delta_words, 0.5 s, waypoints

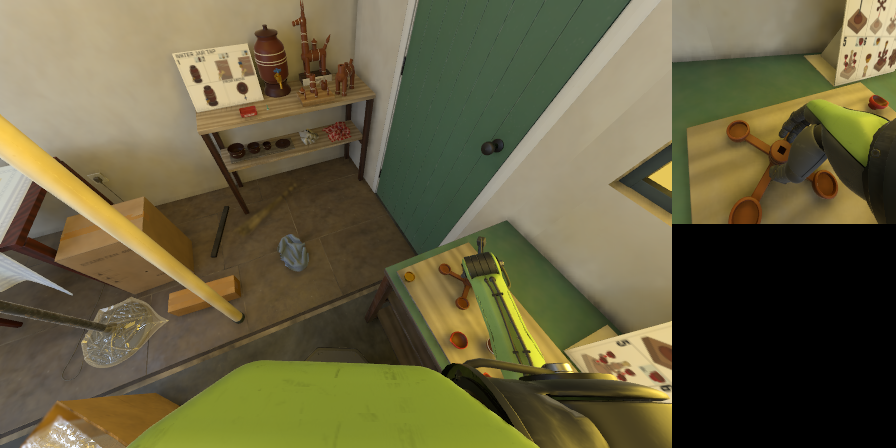R 456 718 265, -3 94 35, 90 18 -40, 47, tips 15 16 124, 24 78 125, 6 78 126, -10 40 66. Base. Camera 1584, 0 83 56, 100 0 0

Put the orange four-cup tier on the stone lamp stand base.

R tipaway 0 close 18t500508500i500490500m500488500r500500500
